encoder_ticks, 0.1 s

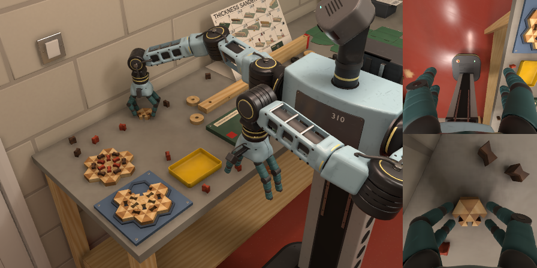R joints 88 113 -107 65 -81 74 3, 161 -741 25, 0 0 -100, -62 79 0, 56, tips 18 -36 131, 19 36 131, -19 36 131, -19 -36 131. L joints 105 9 -80 100 -73 99 4, 345 -51 245, 0 0 -100, 0 -100 0, 112, tips 19 66 131, 19 -66 131, -19 -66 131, -19 66 131. Torso joints 686. Base. Camera 974 441 1001, -54 -58 -61, -71 70 -3
3052,3330,833,2785,1124,2887,2077,56,18,-36,131,19,36,131,-19,36,131,-19,-36,131,3240,2151,1138,3185,1214,3177,2088,112,19,66,131,19,-66,131,-19,-66,131,-19,66,131,686,0,0,2048

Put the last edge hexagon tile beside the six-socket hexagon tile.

3055,3327,815,2782,1130,2872,2076,56,18,-36,131,19,36,131,-19,36,131,-19,-36,131,3239,2151,1139,3186,1214,3178,2089,112,19,66,131,19,-66,131,-19,-66,131,-19,66,131,686,0,0,2048
